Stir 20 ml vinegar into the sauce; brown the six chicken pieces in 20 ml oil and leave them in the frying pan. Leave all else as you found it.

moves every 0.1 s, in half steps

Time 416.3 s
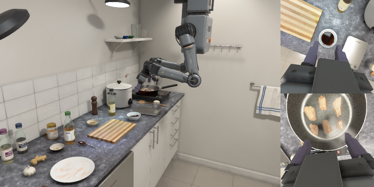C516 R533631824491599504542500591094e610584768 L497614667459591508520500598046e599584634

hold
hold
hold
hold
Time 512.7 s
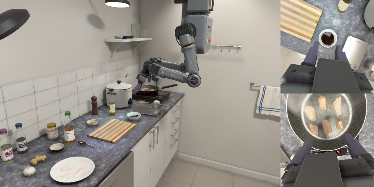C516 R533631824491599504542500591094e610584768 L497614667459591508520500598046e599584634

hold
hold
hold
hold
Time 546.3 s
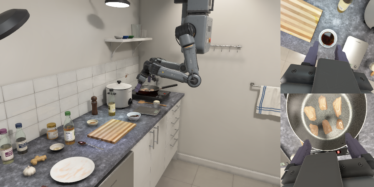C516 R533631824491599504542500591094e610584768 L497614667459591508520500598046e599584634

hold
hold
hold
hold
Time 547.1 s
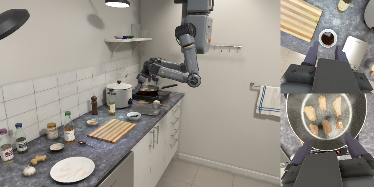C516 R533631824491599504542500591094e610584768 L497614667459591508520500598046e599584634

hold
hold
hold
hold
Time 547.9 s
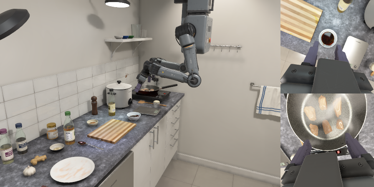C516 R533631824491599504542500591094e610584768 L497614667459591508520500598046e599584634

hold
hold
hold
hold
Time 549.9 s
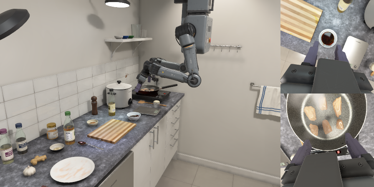C516 R533631824491599504542500591094e610584768 L497614667459591508520500598046e599584634

hold
hold
hold
hold
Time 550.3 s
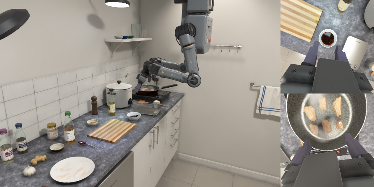C516 R533631824491599504542500591094e610584768 L497614667459591508520500598046e599584634

hold
hold
hold
hold
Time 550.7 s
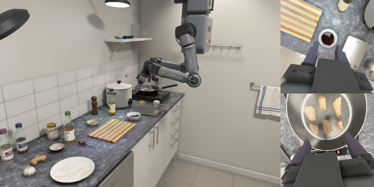C516 R533631824491599504542500591094e610584768 L497614667459591508520500598046e599584634

hold
hold
hold
hold
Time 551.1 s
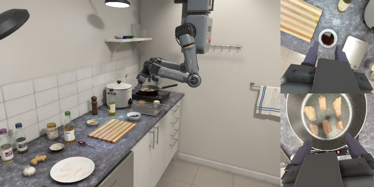C516 R533631824491599504542500591094e610584768 L497614667459591508520500598046e599584634

hold
hold
hold
hold
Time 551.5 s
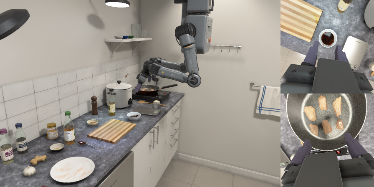C516 R533631824491599504542500591094e610584768 L497614667459591508520500598046e599584634

hold
hold
hold
hold
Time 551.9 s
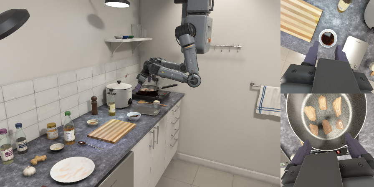C516 R533631824491599504542500591094e610584768 L497614667459591508520500598046e599584634

hold
hold
hold
hold
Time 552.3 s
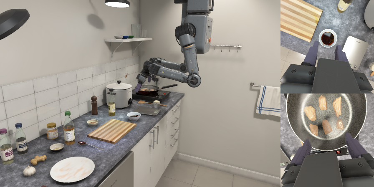C516 R533631824491599504542500591094e610584768 L497614667459591508520500598046e599584634

hold
hold
hold
hold
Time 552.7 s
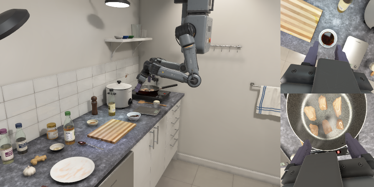C516 R533631824491599504542500591094e610584768 L497614667459591508520500598046e599584634

hold
hold
hold
hold
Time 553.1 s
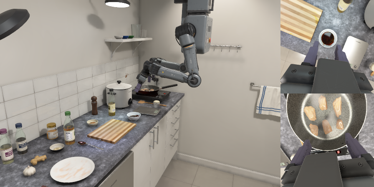C516 R533631824491599504542500591094e610584768 L497614667459591508520500598046e599584634

hold
hold
hold
hold
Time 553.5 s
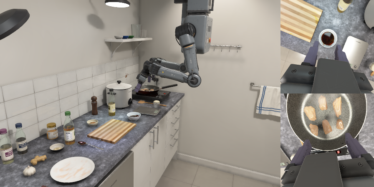C516 R533631824491599504542500591094e610584768 L497614667459591508520500598046e599584634

hold
hold
hold
hold
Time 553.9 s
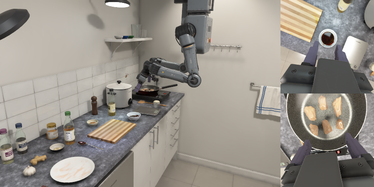C516 R533631824491599504542500591094e610584768 L497614667459591508520500598046e599584634

hold
hold
hold
hold
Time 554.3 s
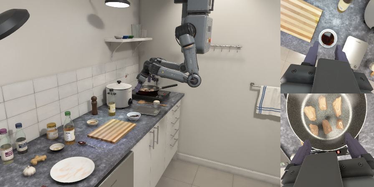C516 R533631824491599504542500591094e610584768 L497614667459591508520500598046e599584634

hold
hold
hold
hold
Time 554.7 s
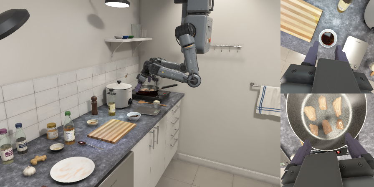C516 R533631824491599504542500591094e610584768 L497614667459591508520500598046e599584634

hold
hold
hold
hold
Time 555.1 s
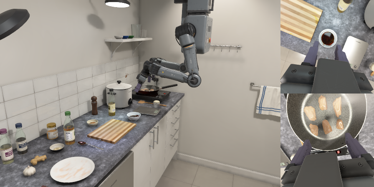C516 R533631824491599504542500591094e610584768 L497614667459591508520500598046e599584634

hold
hold
hold
hold
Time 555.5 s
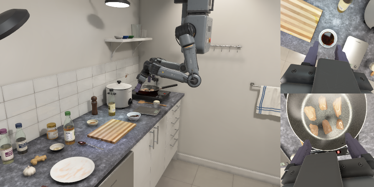C516 R533631824491599504542500591094e610584768 L497614667459591508520500598046e599584634

hold
hold
hold
hold
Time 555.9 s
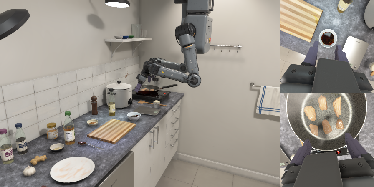C516 R533631824491599504542500591094e610584768 L497614667459591508520500598046e599584634

hold
hold
hold
hold
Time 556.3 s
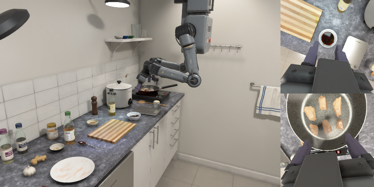C516 R533631824491599504542500591094e610584768 L497614667459591508520500598046e599584634

hold
hold
hold
hold
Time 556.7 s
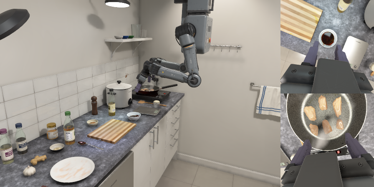C516 R533631824491599504542500591094e610584768 L497614667459591508520500598046e599584634

hold
hold
hold
hold
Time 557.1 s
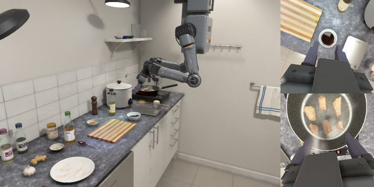C516 R533631824491599504542500591094e610584768 L497614667459591508520500598046e599584634

hold
hold
hold
hold
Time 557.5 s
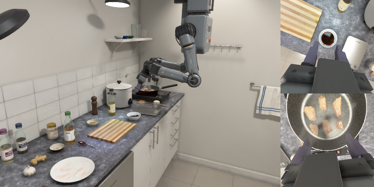C516 R533631824491599504542500591094e610584768 L497614667459591508520500598046e599584634

hold
hold
hold
hold
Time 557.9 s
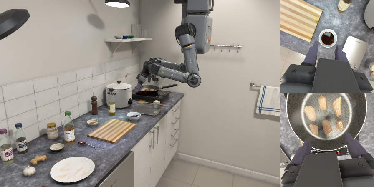C516 R533631824491599504542500591094e610584768 L497614667459591508520500598046e599584634

hold
hold
hold
hold
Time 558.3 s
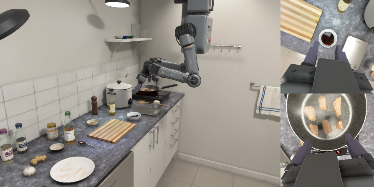C516 R533631824491599504542500591094e610584768 L497614667459591508520500598046e599584634

hold
hold
hold
hold
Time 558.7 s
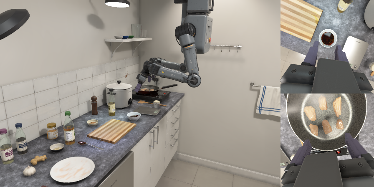C516 R533631824491599504542500591094e610584768 L497614667459591508520500598046e599584634

hold
hold
hold
hold
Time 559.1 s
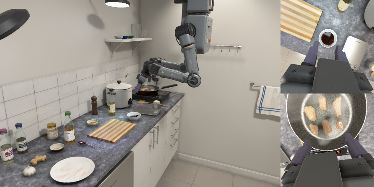C516 R533631824491599504542500591094e610584768 L497614667459591508520500598046e599584634

hold
hold
hold
hold
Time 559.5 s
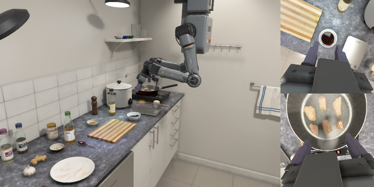C516 R533631824491599504542500591094e610584768 L497614667459591508520500598046e599584634

hold
hold
hold
hold
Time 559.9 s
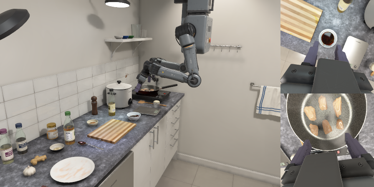C516 R533631824491599504542500591094e610584768 L497614667459591508520500598046e599584634

hold
hold
hold
hold
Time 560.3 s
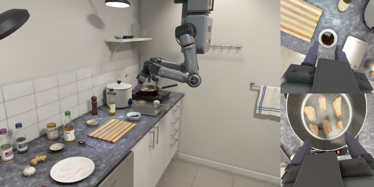C516 R533631824491599504542500591094e610584768 L497614667459591508520500598046e599584634

hold
hold
hold
hold
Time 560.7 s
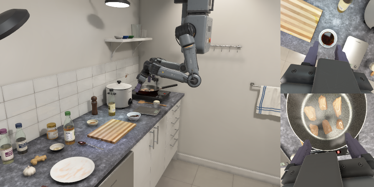C516 R533631824491599504542500591094e610584768 L497614667459591508520500598046e599584634

hold
hold
hold
hold
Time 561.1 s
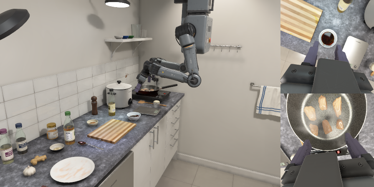C516 R533631824491599504542500591094e610584768 L497614667459591508520500598046e599584634

hold
hold
hold
hold
